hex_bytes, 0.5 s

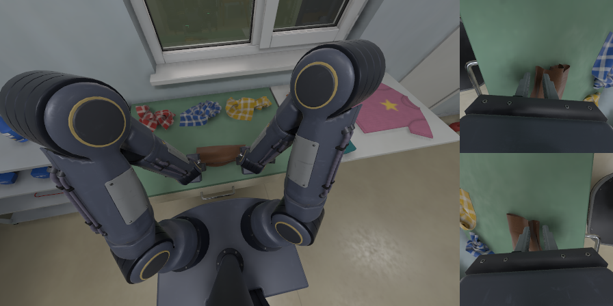R 65 641 330, -5 88 48, 9 48 -87, 25. L -146 641 296, -5 88 48, -9 -48 87, 25. Base. Head -10 60. Camera 1431, 0 87 50, 100 0 0

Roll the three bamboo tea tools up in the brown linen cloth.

80E85A72563780A7FCBCD7EA7A87419D57DA80FBBE800800800800800
